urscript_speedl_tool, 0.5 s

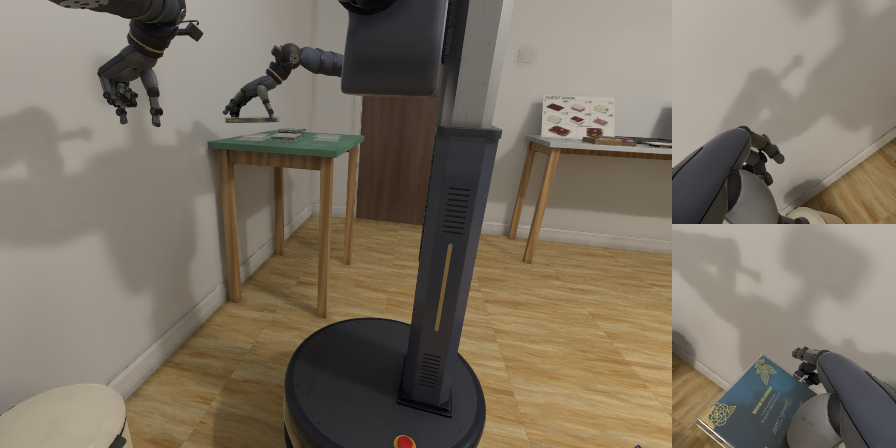R -259 58 1108, -5 97 -25, -100 -3 8, 96, tips 18 -19 120, 24 129 111, 4 108 125, -12 104 123, -37 121 88. L -397 48 721, 0 100 0, 96 0 -29, 44, tips 15 -6 125, 15 -87 125, 6 -44 74, -10 -40 66, -21 -39 60. Base. Camera 956, 1 34 94, 100 -4 0

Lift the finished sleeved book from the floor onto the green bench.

speedl(in_tool([-0.001, 0.000, 0.000, 0.00, 0.00, 0.00]), a=5) # right
rq_move(0) # right
set_thumb([0.000, 0.000, 0.000]) # right
set_index([0.000, 0.000, 0.000]) # right
set_middle([0.000, 0.000, 0.000]) # right
set_ring([0.000, 0.000, 0.000]) # right
set_little([0.000, 0.000, 0.000]) # right
speedl(in_tool([0.000, -0.001, -0.001, 0.00, 0.00, 0.00]), a=5) # left
rq_move(139) # left
set_thumb([0.000, 0.000, 0.000]) # left
set_index([0.000, 0.000, 0.000]) # left
set_middle([0.000, 0.000, 0.000]) # left
set_ring([0.000, 0.000, 0.000]) # left
set_little([0.000, 0.000, 0.000]) # left
set_base([0.000, 0.000, -0.472])
